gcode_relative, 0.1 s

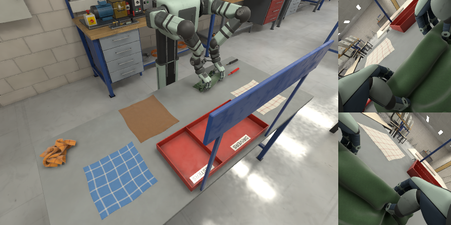R 409 -23 22, -1 10 -99, 99 13 0, 15, tips 11 21 105, 18 49 106, 3 48 107, -11 40 102. L 372 126 14, 1 -11 -99, -99 -14 0, 47, tips 13 -3 104, 18 -65 105, 3 -60 105, -10 -58 102. Base. Camera 1059 -794 770, -57 39 -72, 58 82 -1

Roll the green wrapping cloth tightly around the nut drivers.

T1 G91 G1 X0.0 Y0.0 Z0.0 A0.0 B0.0 C0.0 S0.5
T2 G91 G1 X0.0 Y0.0 Z0.0 A0.0 B0.0 C0.0 S29.5
T2 M100 (index) 0.0 0.9 0.0
T2 M100 (middle) 0.0 1.3 0.0
T2 M100 (ring) 0.0 1.5 0.0
